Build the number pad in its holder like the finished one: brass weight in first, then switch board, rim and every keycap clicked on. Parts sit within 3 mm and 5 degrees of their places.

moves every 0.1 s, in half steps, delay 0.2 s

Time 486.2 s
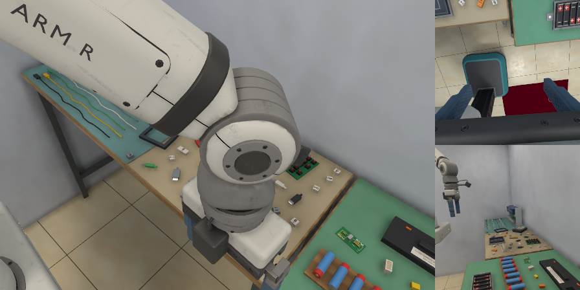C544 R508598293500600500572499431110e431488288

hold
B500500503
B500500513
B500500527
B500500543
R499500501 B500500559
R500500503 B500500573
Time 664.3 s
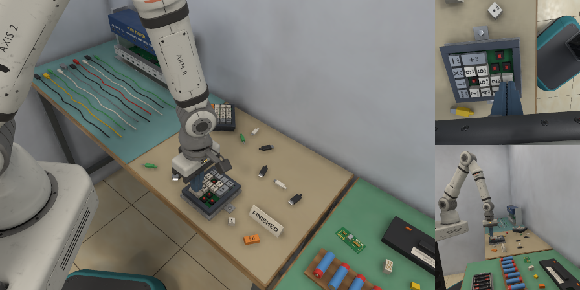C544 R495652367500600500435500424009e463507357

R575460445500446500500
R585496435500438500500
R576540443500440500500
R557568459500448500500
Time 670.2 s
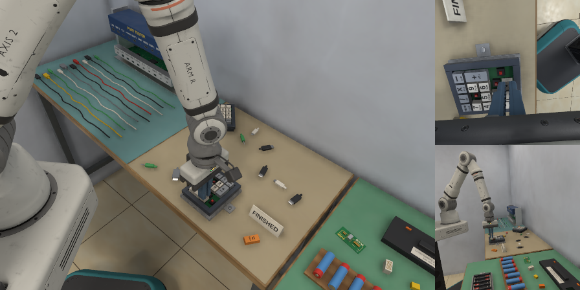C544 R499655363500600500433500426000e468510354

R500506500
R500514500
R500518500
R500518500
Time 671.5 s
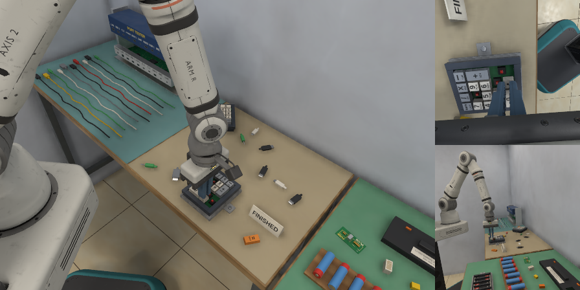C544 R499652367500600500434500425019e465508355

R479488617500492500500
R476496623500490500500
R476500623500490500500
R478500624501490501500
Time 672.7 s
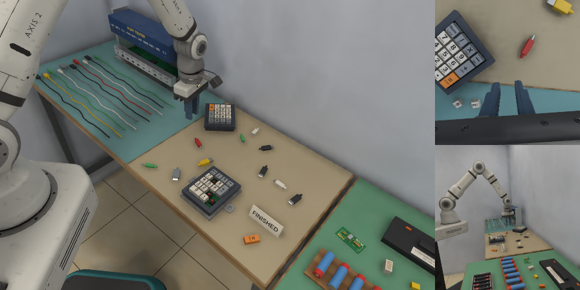C544 R486651442500600499451499413022e451520396

R484530582
R492526552
R498514524500498500500
hold
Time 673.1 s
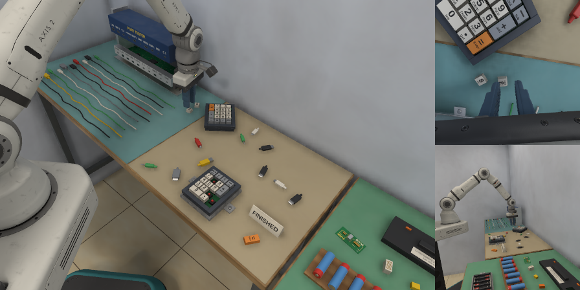C544 R483658460500600500454500411022e450530407

hold
R500500497
hold
hold
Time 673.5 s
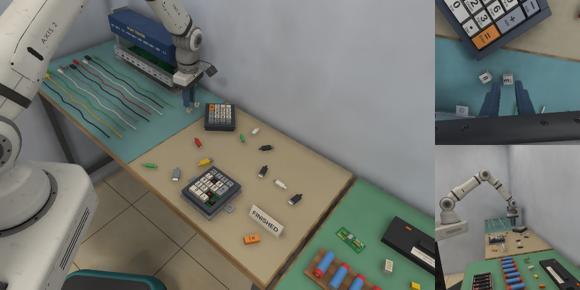C544 R483658461500600500455500411022e450531407

R501512499
R501524499
R501528499
R500524500
R499514499
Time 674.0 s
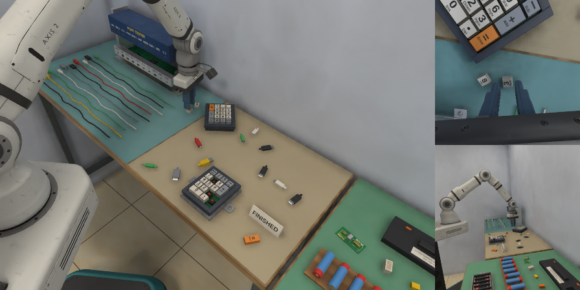C544 R483662460500600500455500411022e451534409

R499506499
hold
R500500500500500500492
hold
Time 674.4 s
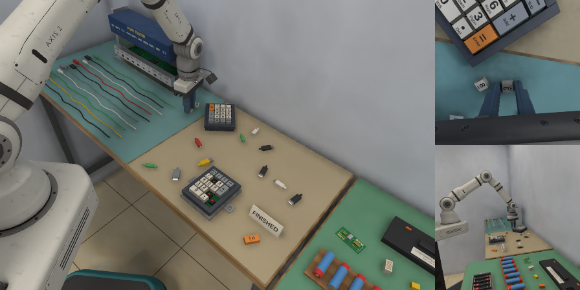C544 R483664460500600500455500411022e451535409

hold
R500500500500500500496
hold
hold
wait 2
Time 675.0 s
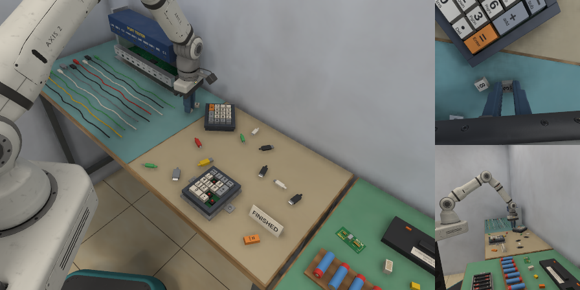C544 R483664460500600500455500411016e451535409

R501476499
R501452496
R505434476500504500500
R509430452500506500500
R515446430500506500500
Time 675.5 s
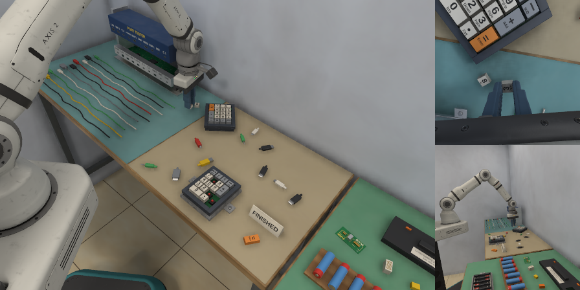C544 R484654457500600500453500412016e449529405

R519470413500506500500
R520488406500508500500
R522496404500508500500
R522498404499508501500
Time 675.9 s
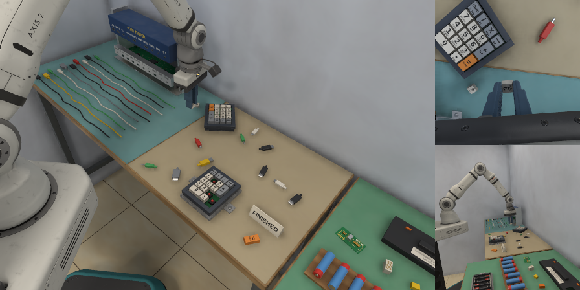C544 R488648438500600501449501414016e450518394

R522500404499508501500
R520500403499508499500
R520500403499508499500
R520500403500510500500
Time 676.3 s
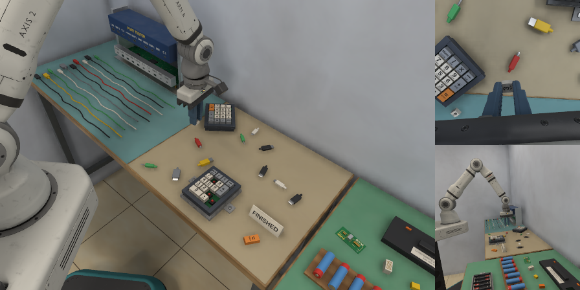C544 R492648417500600500444500417016e454512383

R522500404500510500500
R522502404497508500500
R520504406497508500500
R520506406500508500500
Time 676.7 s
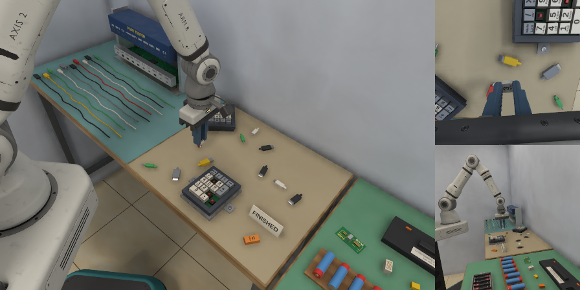C544 R496648399500600500439500421016e458509373

R522508404500508500500
R520514406499506499500
R519518410499506499500
R516522427
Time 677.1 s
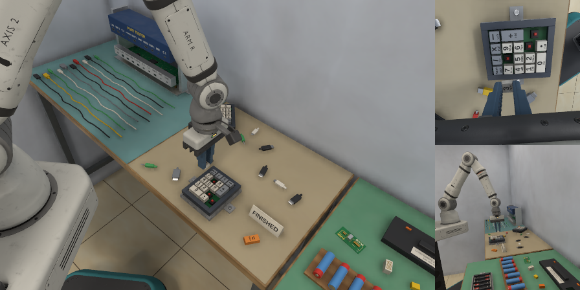C544 R501651376500600501434500425016e463508362

R511520448499502501500
R506514475
R502504493
hold
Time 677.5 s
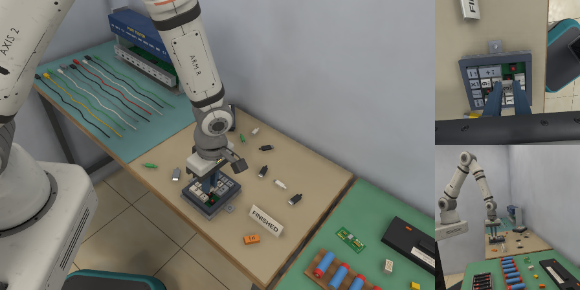C544 R503654367500600500433500426016e468510356

hold
R500506500
R500514500
R500514500
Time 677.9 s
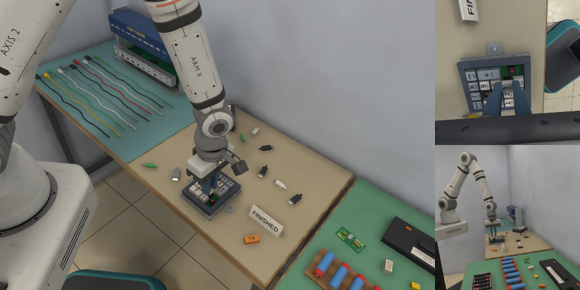C544 R502655367500600500433500426016e468510356

R500508500
R500504500
R500502500501500499510
R500500500500500500507
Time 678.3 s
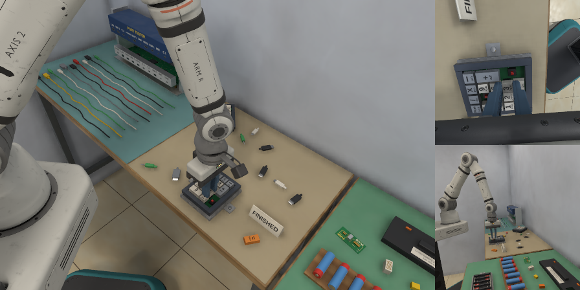C544 R502657366500600500433500426016e470512357

hold
hold
hold
R500494500
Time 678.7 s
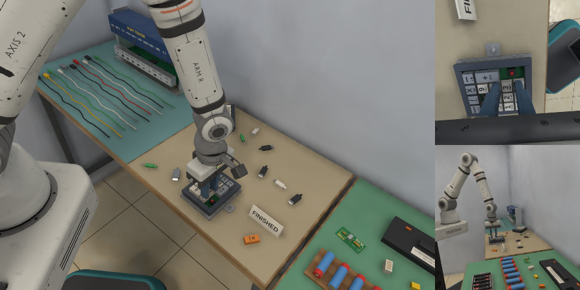C544 R502657366500600500433500426023e470512357

R500490500500500500477
R500492500
hold
hold
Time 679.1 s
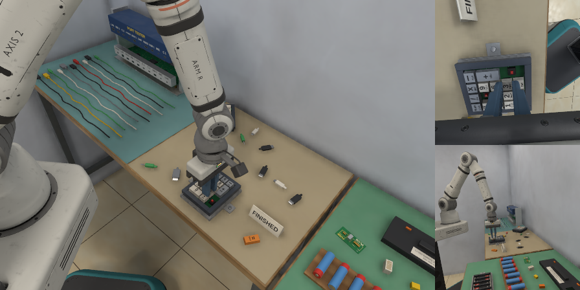C544 R502655366500600500433500426005e469511356

R500502500
R500506500
R500512500
R500518500
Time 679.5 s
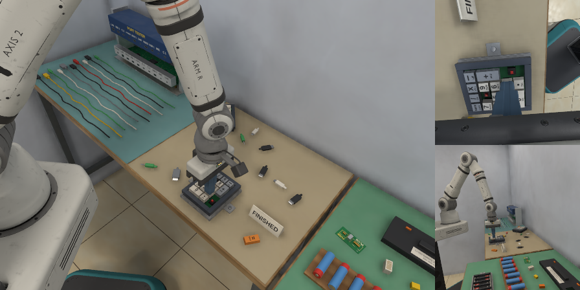C544 R502656366500600500433500426000e469511356

R500520500
hold
R500520500500500500500
hold
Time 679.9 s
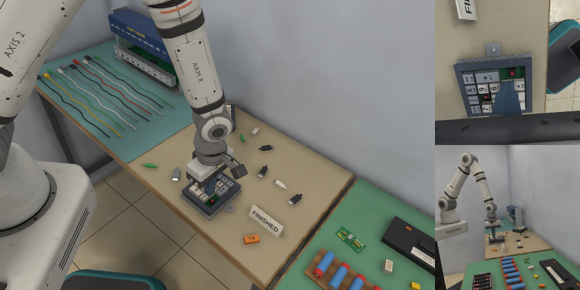C544 R502657366500600500433500426000e470512357

hold
R500508500
R499496501500500500528
R498478510500498500500
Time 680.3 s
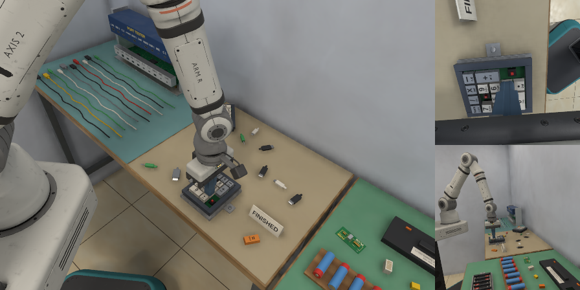C544 R502657366500600500433500426000e470512357

R495460524500496500500
R490462562500490500500
R487476602500484500500
R485490623500480500500
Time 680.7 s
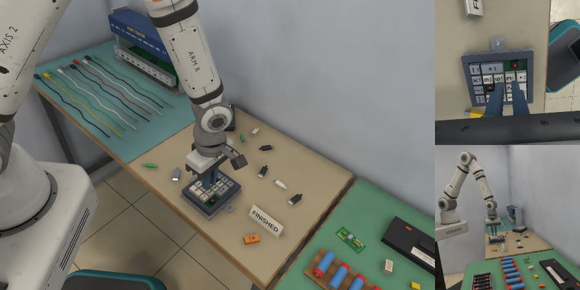C544 R501651373500600500436500423021e464508359

R483496627500478500500
R482498626501476501500
R482500628501472501500
R483500630500470500500
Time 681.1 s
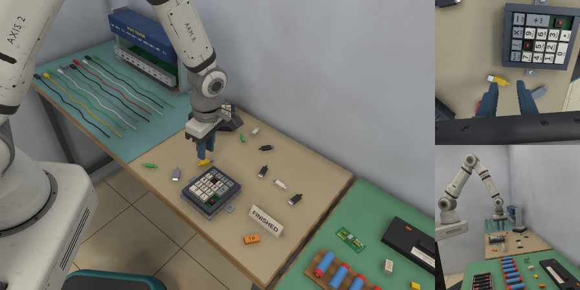C544 R498649403500600500451500413028e459510373

R482502628500470500500
R482502628503472500500
R483504627503472500500
R483508627501474501500
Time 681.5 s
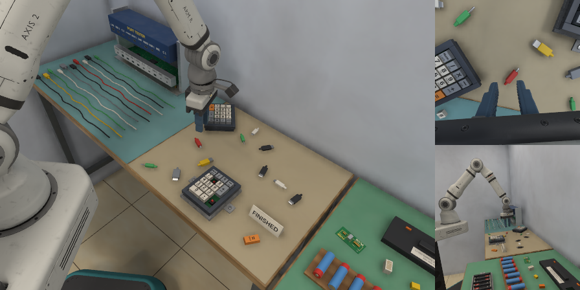C544 R494649431500600500471500404028e455516388

R482514626501476501500
R482524623503478500500
R484530613501480499500
R488530586500486500500
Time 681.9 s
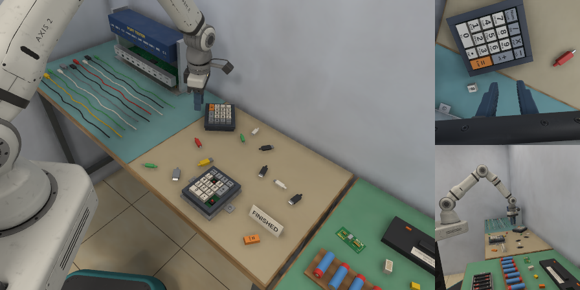C544 R491652455500600500487500401028e453527402

R495526555
R498516524503498500500
R498504507
hold
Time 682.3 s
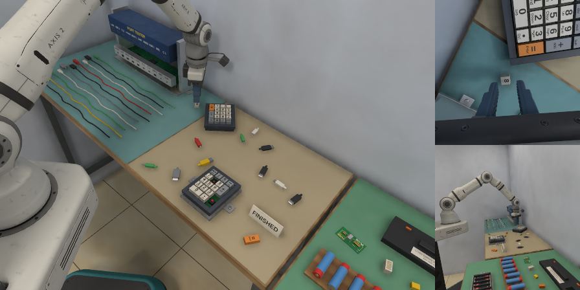C544 R489658468500600500494500400028e452537410

hold
R501514499
R501526499
R500530500
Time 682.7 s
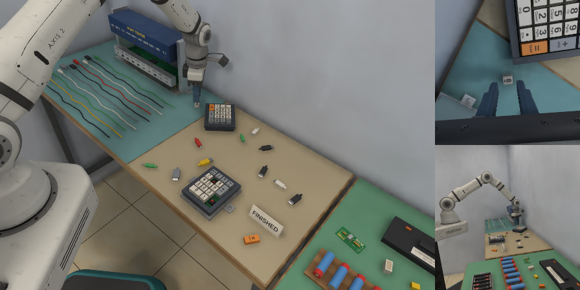C544 R489658468500600500494500400028e452537410

R500522500
R500512500
R500506500
hold
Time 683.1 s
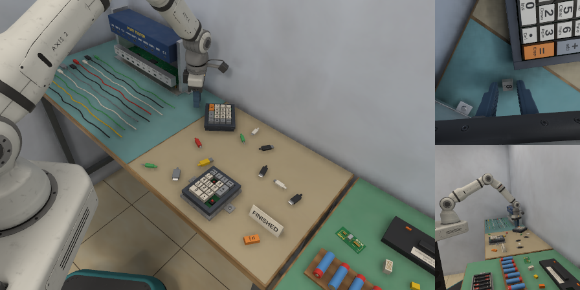C544 R489663468500600500494500400028e453541412

hold
R500498500500500500486
hold
R500500500
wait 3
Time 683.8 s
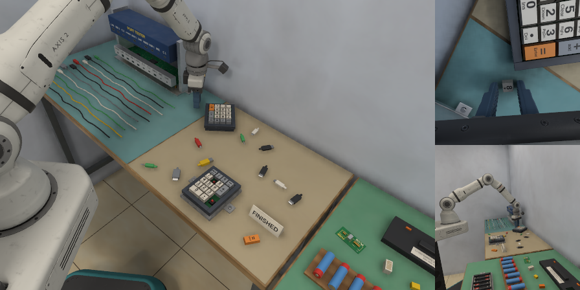C544 R489664468500600500494500400028e453541412

hold
R500500500500500500496
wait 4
R500476497500498500500
R502452493500494500500
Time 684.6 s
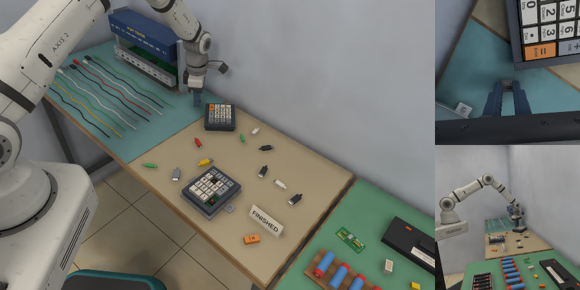C544 R489664468500600500494500400016e453541412

R503434475500476500500
R508432453500458500500
R513448430500444500500
R516470413500436500500
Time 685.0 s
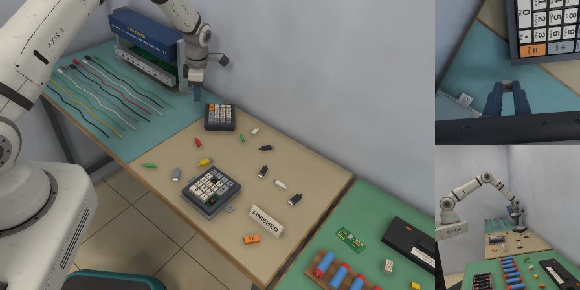C544 R490653465500600500506500400016e452531406

R519488404499430501500
R519496404499424501500
R517498406500422500500
R517500408499420499500
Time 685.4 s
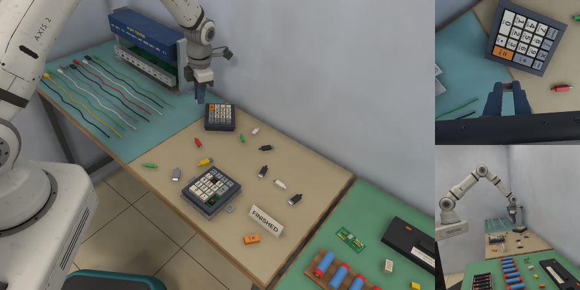C544 R493648446500600500552501415016e454521395

R516500410499420499500
R516500413500420500500
R517500411500420500500
R517500408500420500500
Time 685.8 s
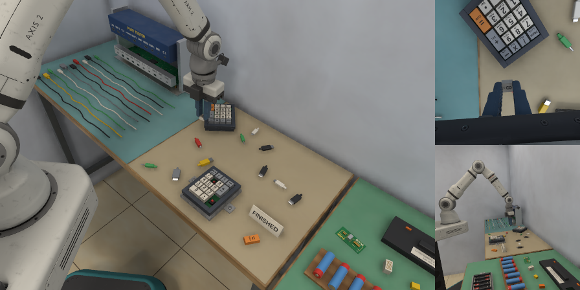C544 R497648426500600500591500459016e456515385

R516502407500420500500
R516502407500420500500
R517506406499424499500
R517508406499428499500
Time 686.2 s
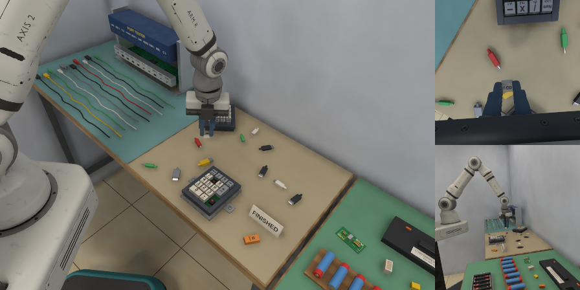C544 R500648406499600501599500517016e460511375

R517514406500436500500
R516518410500444500500
R514522428500460500500
R509522449499476499500
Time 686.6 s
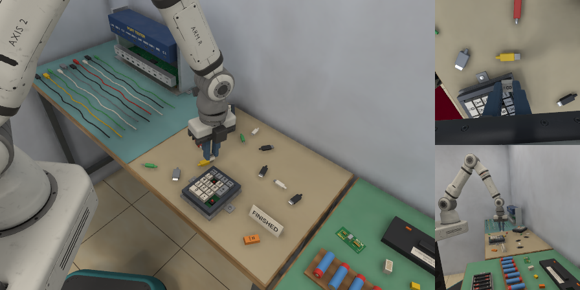C544 R504651386500600501578500562016e465511365

R506514475499488499500
hold
R500498500
hold
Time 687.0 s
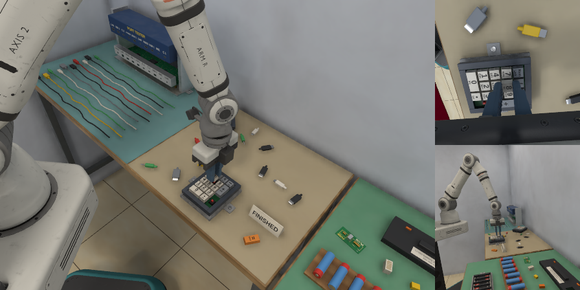C544 R505654377500600500567500574016e468512362

hold
hold
R500506500
R500514500
R500514500
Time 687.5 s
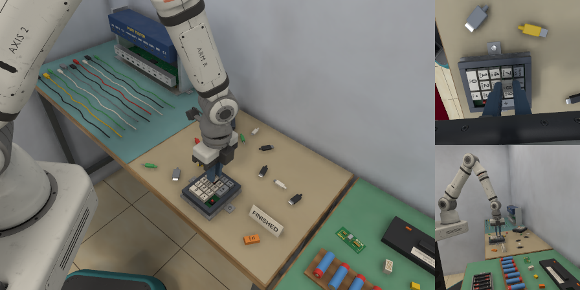C544 R505655377500600500567500574016e468512362

R500508500
R500504500
R500502500500500500510
R501502501500500500507
